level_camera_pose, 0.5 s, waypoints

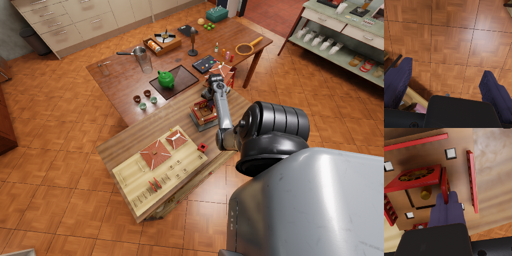R 128 805 645, 0 100 1, 91 0 42, 4. L -244 744 -510, 0 100 0, 18 0 98, 94. Base. Head -80 60. Camera 1772, 0 87 50, 100 0 0
R532701411500600501591500542004 L439686123500600500518500598094 B500500500 E500500

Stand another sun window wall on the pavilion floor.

R532702412500600500591500542019 E501500
